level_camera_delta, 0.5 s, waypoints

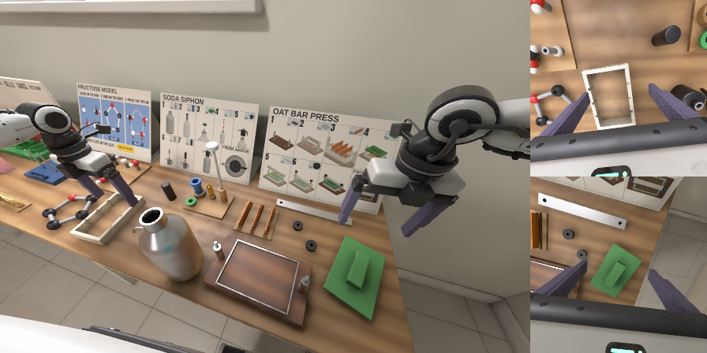R 250 356 222, 0 100 0, 98 0 -21, 128. L -468 425 359, 0 100 0, 97 0 -25, 123. Base. Head 12 43. Camera 503, 0 68 73, 100 0 0

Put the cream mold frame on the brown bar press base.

R500500500 L469499474501499499500 B499500500
